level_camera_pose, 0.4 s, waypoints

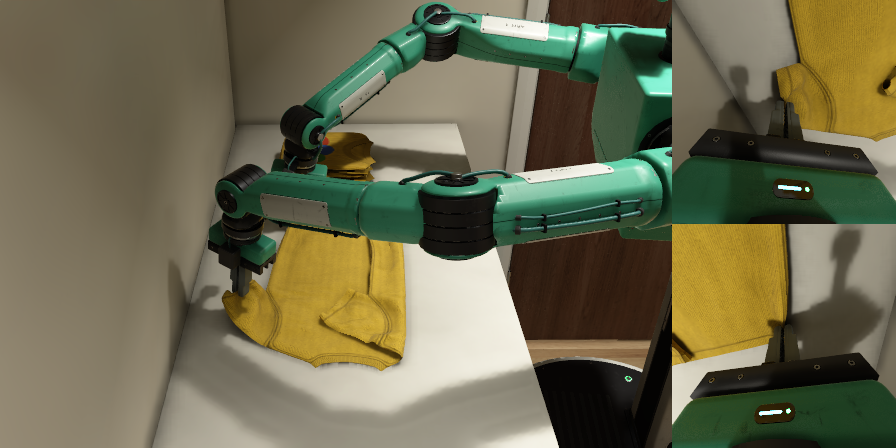R -93 835 1317, -12 99 0, -99 -12 7, 3. L -175 805 1036, -11 99 7, 84 13 -52, 3. Base. Camera 862, 0 54 84, 100 1 0
R477709579488599500401488507003 L456701509489599507584513448003 B500500500

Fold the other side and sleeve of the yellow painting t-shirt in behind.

R479707579481598501402481507005 L462696509482598509589520458005
